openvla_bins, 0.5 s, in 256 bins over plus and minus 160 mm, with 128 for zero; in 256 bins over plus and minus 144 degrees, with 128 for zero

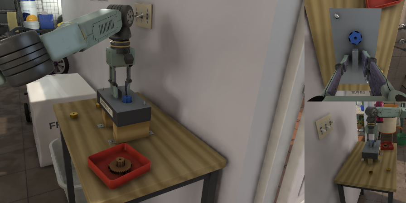R -109 -39 863, -3 92 38, -89 15 -44, 34. Camera 1214, 3 -93 -38

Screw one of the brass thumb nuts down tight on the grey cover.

110 101 123 128 116 123 95
